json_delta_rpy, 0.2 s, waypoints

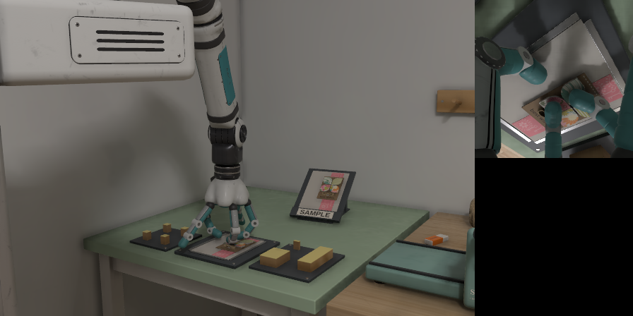R 532 350 16, -1 3 -100, 28 -96 -3, 32, tips 0 -24 133, 109 -35 133, 14 19 132, -15 19 132, -112 -36 130. Base. Camera -152 -584 404, 60 78 -17, 79 -61 -2

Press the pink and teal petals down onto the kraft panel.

{"arm": {"position": {"x": -1.3, "y": -0.8, "z": -7.1}, "rotation": {"roll": 0.1, "pitch": 0.0, "yaw": 0.1}, "grip": 0.21, "thumb": {"thumb_x": 0.0, "thumb_y": -0.6, "thumb_z": -0.4}, "index": {"index_x": 2.0, "index_y": -1.0, "index_z": -2.0}, "middle": {"middle_x": 0.7, "middle_y": 0.5, "middle_z": 1.1}, "ring": {"ring_x": 0.2, "ring_y": 0.5, "ring_z": 0.9}, "little": {"little_x": -0.9, "little_y": 0.1, "little_z": 0.0}}, "base": {"forward": -0.2, "left": 0.0, "turn_left": 0.0}}
